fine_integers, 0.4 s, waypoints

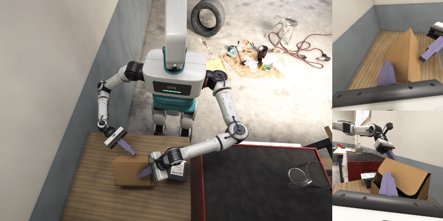R 477 -167 205, 49 87 -7, 87 -50 0, 0. L 584 -99 203, 35 -64 -69, -88 -47 0, 0. Base. Camera 636 69 1058, -47 -10 -88, -17 99 -3
47689,-16665,20461,-16452,-9542,-15320,0,58375,-9887,20290,22010,-13179,9529,0,0,0,0

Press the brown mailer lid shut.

48201,-16625,17047,-16500,-9520,-15320,0,57239,-9987,18486,22042,-13242,9378,0,1,-3,1
